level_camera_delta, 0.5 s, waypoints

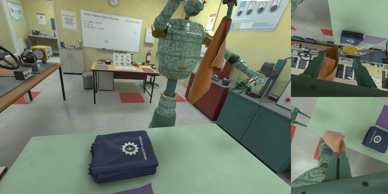R 458 -163 864, 5 98 -17, -62 -10 -78, 3. L 705 286 904, -82 54 -17, 18 -4 -98, 60. Base. Camera 1459, 5 41 91, 99 -13 0

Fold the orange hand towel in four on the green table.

R504500501500475504498 L470494509501502518494
